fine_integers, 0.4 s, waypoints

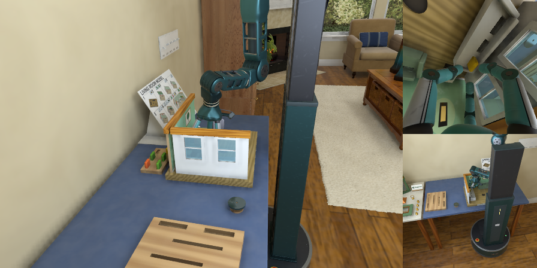R 222 198 123, 11 34 -93, -5 94 33, 39, tips 0 -25 152, 25 15 152, -25 15 153. Base. Camera -1 1113 631, 22 -87 -44, -97 -23 -5
22202,19788,12290,-480,29765,5144,3873,0,-2456,15242,2528,1460,15244,-2532,1462,15280,0,0,0

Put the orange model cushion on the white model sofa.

26460,17002,25593,-6714,27482,6648,4436,0,-3074,15236,2627,1532,15187,-2643,1542,15224,1,0,2
